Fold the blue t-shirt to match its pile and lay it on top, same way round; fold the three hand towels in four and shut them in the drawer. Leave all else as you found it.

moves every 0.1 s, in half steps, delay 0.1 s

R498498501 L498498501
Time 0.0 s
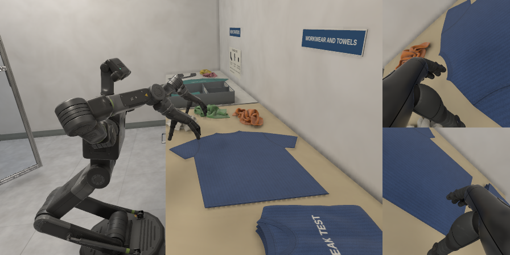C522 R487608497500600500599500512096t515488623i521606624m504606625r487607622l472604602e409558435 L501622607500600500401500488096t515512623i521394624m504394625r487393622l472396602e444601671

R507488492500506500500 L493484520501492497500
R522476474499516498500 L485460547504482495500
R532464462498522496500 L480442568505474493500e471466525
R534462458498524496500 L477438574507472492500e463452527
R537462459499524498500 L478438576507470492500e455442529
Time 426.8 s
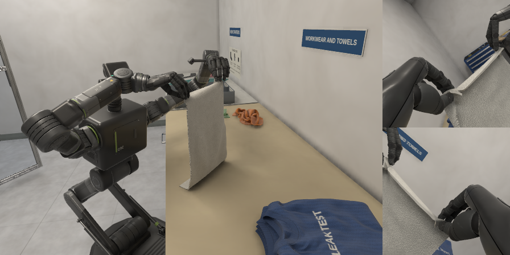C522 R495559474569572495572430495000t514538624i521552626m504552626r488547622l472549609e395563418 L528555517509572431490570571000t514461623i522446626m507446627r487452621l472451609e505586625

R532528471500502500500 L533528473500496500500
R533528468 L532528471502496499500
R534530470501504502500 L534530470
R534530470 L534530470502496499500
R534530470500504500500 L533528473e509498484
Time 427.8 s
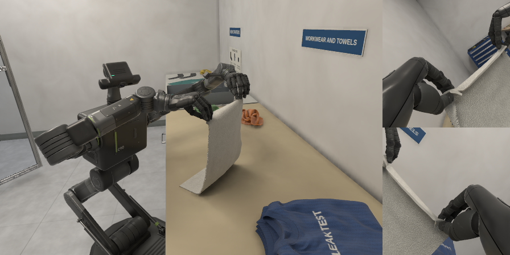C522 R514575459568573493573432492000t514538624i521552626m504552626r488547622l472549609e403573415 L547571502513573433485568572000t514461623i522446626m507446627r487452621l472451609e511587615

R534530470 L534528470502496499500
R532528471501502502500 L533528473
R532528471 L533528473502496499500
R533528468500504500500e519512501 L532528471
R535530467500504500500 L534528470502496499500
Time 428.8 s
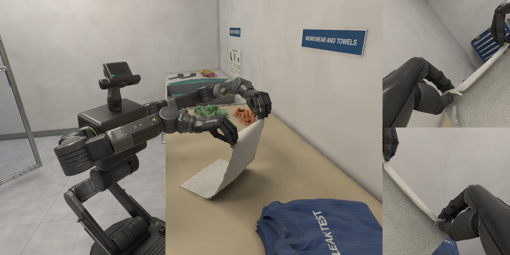C522 R533592444565575490575434488000t514538624i521552626m504552626r488547622l472549609e413583416 L566588487516575436482566573000t514461623i522446626m507446627r487452621l472451609e518590600

R534528470500502500500 L532526471502496499500
R534530470500504500500 L534530470503496501500
R534528470500504500500 L535528472
R533528468501504502500e525514512 L535528472502496499500
R533526468e526510513 L533530473
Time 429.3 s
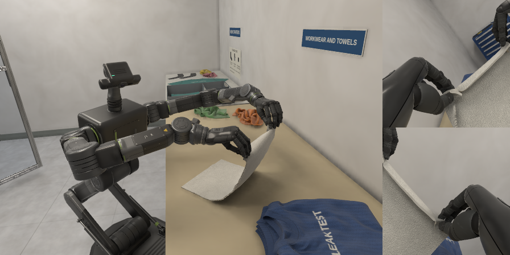C522 R542600437564576489575435487000t514538624i521552626m504552626r488547622l472549609e419587418 L576596480517576437479565573000t514461623i522446626m507446627r487452621l472451609e521594589

R533528468e527510515 L533528473502496499500
R529526473498502501500e524512514 L529526475
R506514490501500506500 L507514492505502502500
R481504511501494511500 L483504514512506500500
R464490522502492512500 L467492527514510501500
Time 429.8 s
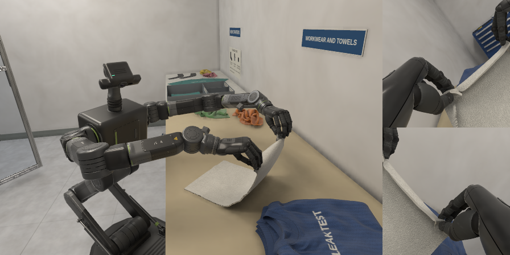C522 R547606433560579490578439487000t514538624i521552626m504552626r488547622l472549609e422587420 L580602476516579441479561576000t514461623i522446626m507446627r487452621l472451609e522596583

R462490526501490515500 L463490527514512501500
R463494525501490515500 L464494526515512503500
R467498523501490515500 L466496525515512503500
R465496524501490515500 L466496525515512503500e497478511
R467494523501492515500 L468496524515512503500
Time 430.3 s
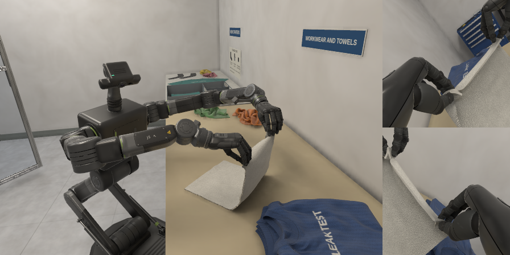C522 R539606440551586496586449493000t514538624i521552626m504552626r488547622l472549609e418582419 L572602483508586450486551585000t514461623i522446626m507446627r487452621l472451609e521592587

R476492515501494511500 L477494517510508501500
R487496505 L489496508
hold
hold
hold
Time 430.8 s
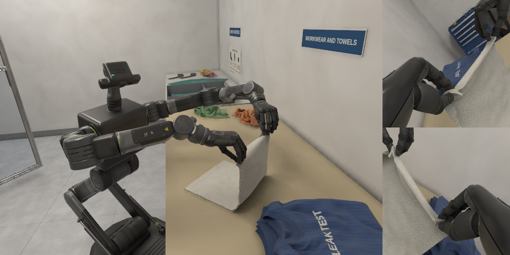C522 R536606442547588498588453495000t514538624i521552626m504552626r488547622l472549609e417580419 L569602485506588453489547587000t514461623i522446626m507446627r487452621l472451609e520591588

hold
hold
hold
hold
hold
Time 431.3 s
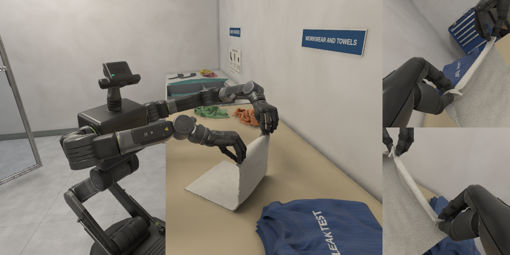C522 R536606442547588498588453495000t514538624i521552626m504552626r488547622l472549609e417580419 L569602485506588453489547587000t514461623i522446626m507446627r487452621l472451609e520591588

hold
hold
hold
hold
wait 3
R487508509500500504500 L486510512504504500500
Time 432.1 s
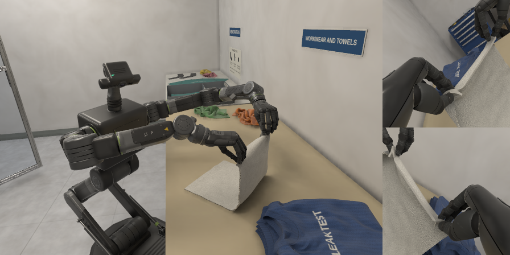C522 R536606442547588498588453495000t514538624i521552626m504552626r488547622l472549609e417580419 L569602485506588453489547587000t514461623i522446626m507446627r487452621l472451609e520591588

R477522520500498509500 L476524522508508498500
R471530525500498512500e497496499 L470532528511508499500
R469530526500498512500e492494498 L470532528511508499500
R469528526500498512500 L470534528511508499500
R471530525501498513500 L470534528511510499500
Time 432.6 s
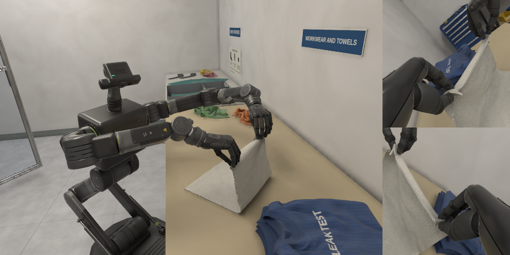C522 R530613448539592498592461497000t514538624i521552626m504552626r488547622l472549609e415579418 L563610490503591459495541591000t514461623i522446626m507446627r487452621l472451609e520593594

R472530524501498513500 L470534528511510499500
R471530525500498512500 L469534526511508499500
R470532528500498512500 L470534528511508499500e493500524
R471530525500498512500 L470534528511508499500e494500522
R471532525501498513500 L470532528511510499500
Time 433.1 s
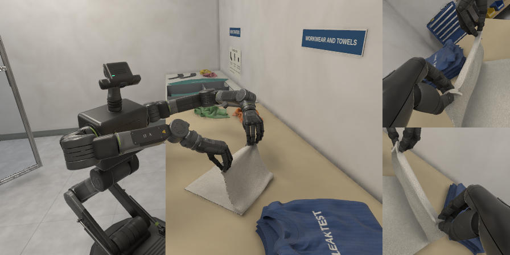C522 R523621455529596499596471498000t514538624i521552626m504552626r488547622l472549609e415579418 L556619497502594467503533594000t514461623i522446626m507446627r487452621l472451609e518595601

R471534525501498513500 L469536526512510500500
R471534527501498513500 L470536528512508500500
R471530527500498512500 L470536528511508499500
R471530527500498512500 L470534528511508499500
R471530525500498512500 L469532526511510499500
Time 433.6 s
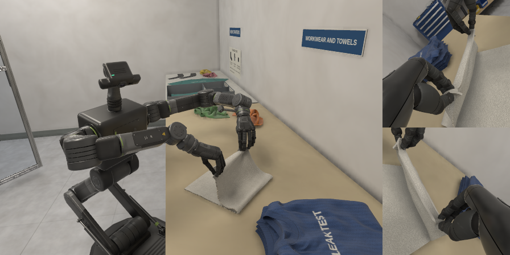C522 R516630461519598499598481500000t514538624i521552626m504552626r488547622l472549609e416580419 L549629504500597475510525596000t515461624i522446626m507446627r487452621l472451609e517597606

R471532525501498513500e507498505 L470534528511510499500
R471532525501498513500 L470536528511510499500
R471530525501498513500 L470534528511508499500
R471532525501498513500 L470536528511508499500
R471532525500498512500 L469534526511508499500
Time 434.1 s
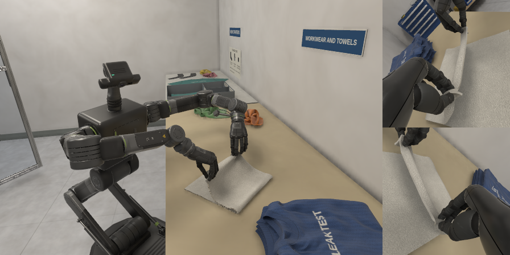C522 R509639468509600500600491501000t514538624i521552626m504552626r488547622l472549609e418581420 L542638510499598483518517597000t515461624i522446626m507446627r487452621l472451609e515600610

R471532527500498512500 L470536528512508500500
R471532525501498513500 L470534528512510500500
R471532525501498513500 L470536528511510499500e495502512
R471532525500498512500e515502510 L470536528511508499500e495498512
R472532524500498512500 L471532527511508499500
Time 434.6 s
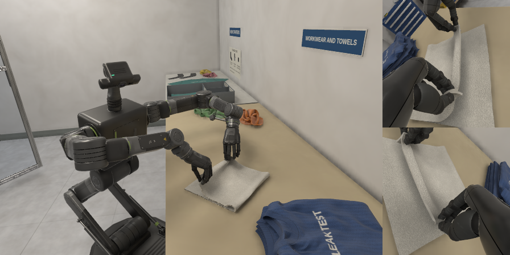C522 R503648475499600500600501503000t514538624i521552626m504552626r488547622l472549609e421583421 L535647517498600491525509596000t515461624i522446626m507446627r487452621l472451609e513601614

R481516515 L480518518508506498500
R489506506500500504500 L490508510
hold
hold
R496498497
R493500499 L496500505502502499500
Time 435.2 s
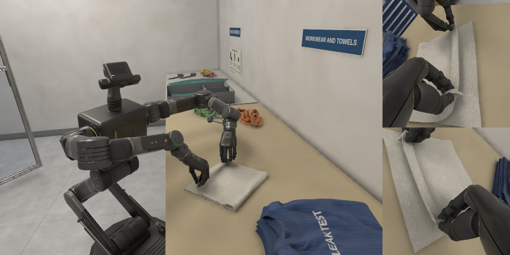C522 R501650477495600500600505503000t514538624i521552626m504552626r488547622l472549609e422583422 L533650519498600494528506596000t515461624i522446626m507446627r487452621l472451609e513601615

R487504505 L490504508502504499500
R482506510499498498500 L487506509500508500500
R481508511499496498500 L485508510500508500500
R481508511 L487508509502508499500
R481508511500498500500 L487508509502508499500
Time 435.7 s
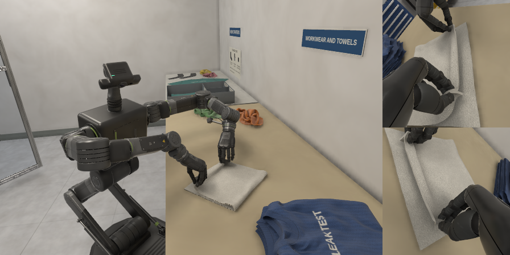C522 R498652479496600500600504505000t514538624i521552626m504552626r488547622l472549609e422584421 L530652521498600494533506594000t515461624i522446626m506446627r487452621l472451609e512602616

R481508511500498500500 L487508509502510499500
R481508511500496500500 L486508512500510500500
R482510508499498498500 L487510509500510500500
R488512502499498494500 L490510508502510499500
R491514500500500491500 L493512504503512501500
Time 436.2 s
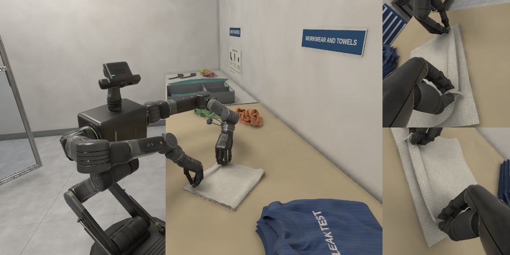C522 R494655482498600500600502507000t514538624i521552626m504552626r488547622l472549609e422586420 L528655522498600494541506591000t515461624i522446626m506447627r487452621l472451609e512603617

R493512499501500490500 L496514505503512501500
R494510501501500493500e498508496 L497514504502510499500
hold
hold
hold
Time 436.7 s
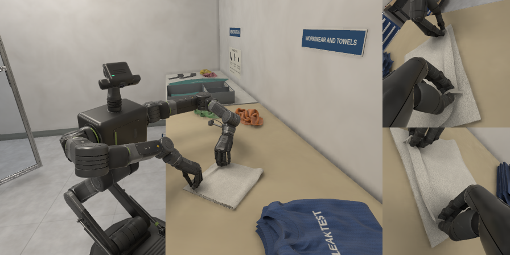C522 R494657482504600500600496507000t514539624i521552626m504552626r488547622l472549609e421588419 L528656522498600495547506588000t515461624i522446626m506447626r487452621l472451609e513604615

hold
R495494498 L496494505
R495486498 L496484505
R495480498 L496476505
R497478499 L496474505
R497478499 L495472503
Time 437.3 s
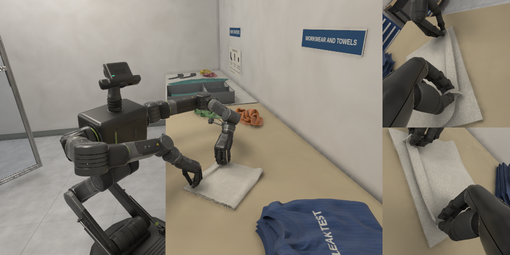C522 R494654482503600500600497507000t514539624i521552626m504552626r488547622l472549609e420586419 L528653523498600495547506588000t515461624i522446626m506447627r487452621l472451609e513603616

R496478497 L496472502
R496478497 L496472502
R495478498 L495472503
R494480501 L490474508e495486507
R489482504 L486478512
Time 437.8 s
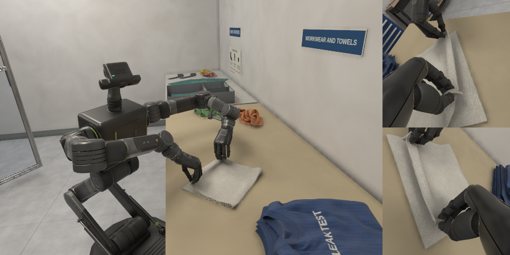C522 R494649482503600500600497506000t514539624i521552626m504552626r488547622l472549609e419583420 L527647523498600495547506588000t515461624i522446626m506447627r487452621l472451609e512601616

R488482507 L483478514
R487486505 L481482515
R492494502 L485494510
R494506501 L490510508
R494514501 L494520506
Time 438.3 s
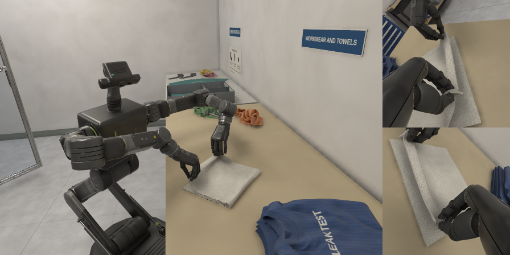C522 R492648483504600500600496507000t514539624i521552626m504552626r488547622l472549609e419582420 L524645526498600495547506588000t515461624i522446626m506447627r487452621l472451609e511601619

R494514501 L496524505
R494514501 L495522503
R494514501 L493522504
R493514499 L494522506
R495512498e502504499 L494520506
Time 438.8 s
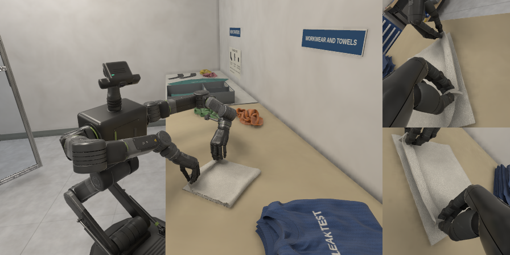C522 R492652484503600500600497507000t514539624i521552626m504552626r488547622l472549609e420585420 L523651526498600495547505588000t515461624i522446626m506447627r487452621l472451609e510603620

R496508500e503502501 L495512503
Re503500501
Le500494500
hold
R496496497
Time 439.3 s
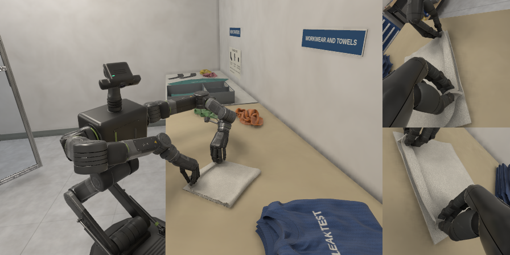C522 R492653484504600500600496507000t514539624i521552626m504552626r488547622l472549609e420585420 L523653526498600495547506588000t515461624i522446626m506447627r487452621l472451609e510603620

hold
R496502497 L496502502500502500500
R497506499 L498506501500504500500
R496512497501500497500 L498510501500506500500
R498512496 L499512503500508500500
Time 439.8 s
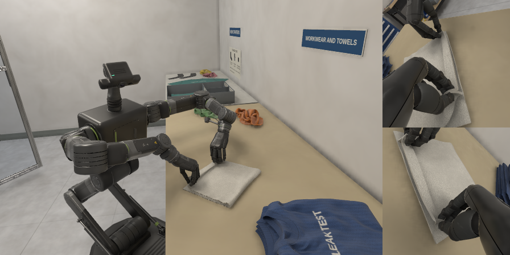C522 R492655484504600500600496507000t514539624i521552626m504552626r488547622l472549609e420586419 L523654526497600494549506587000t515461624i522446626m506447627r487452621l472451609e510603620

R496512497 L497514504498508501500
R499512498499500498500 L497514504498506501500
R497510499 L496510502501504502500
R496506497 L496506502
L496504502502502499500
